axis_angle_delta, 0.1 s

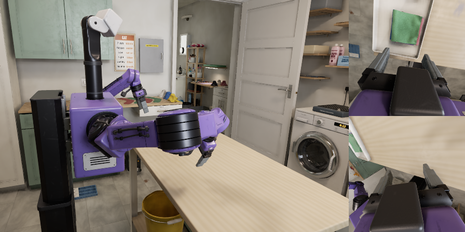R 417 -148 970, -6 57 -82, 9 -81 -57, 85. L 350 418 1041, 32 2 -95, 4 -100 -1, 90. Base. Camera -8 -959 1357, 37 90 -24, 93 -37 2

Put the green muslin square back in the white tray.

done
